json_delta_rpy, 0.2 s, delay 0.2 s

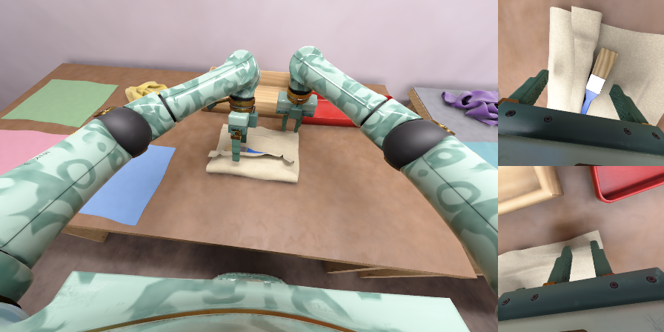R 618 -110 35, -1 -1 -100, -12 -99 1, 31. L 513 53 45, -35 4 -94, 93 -11 -35, 100. Base. Camera 169 4 481, 54 3 -84, 6 -100 0

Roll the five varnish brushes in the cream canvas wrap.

{"left": {"position": {"x": -4.2, "y": -0.5, "z": -5.4}, "rotation": {"roll": 0.1, "pitch": -0.1, "yaw": 1.5}, "grip": 0.97}}
